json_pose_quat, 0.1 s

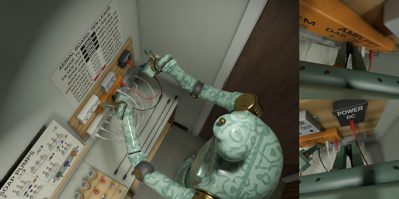R 598 -234 428, 70 0 -71, 1 -100 1, 14. L 675 -66 291, 65 -41 -64, -4 -86 50, 14. Base. Camera 191 357 1593, 22 -36 -91, -87 -49 -2
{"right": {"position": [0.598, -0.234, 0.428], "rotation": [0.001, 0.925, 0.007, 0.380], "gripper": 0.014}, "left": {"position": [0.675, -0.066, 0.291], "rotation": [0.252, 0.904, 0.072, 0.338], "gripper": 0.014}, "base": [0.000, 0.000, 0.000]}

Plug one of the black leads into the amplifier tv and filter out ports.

{"right": {"position": [0.600, -0.234, 0.426], "rotation": [0.001, 0.926, 0.007, 0.378], "gripper": 0.000}, "left": {"position": [0.682, -0.065, 0.289], "rotation": [0.250, 0.902, 0.074, 0.344], "gripper": 0.000}}
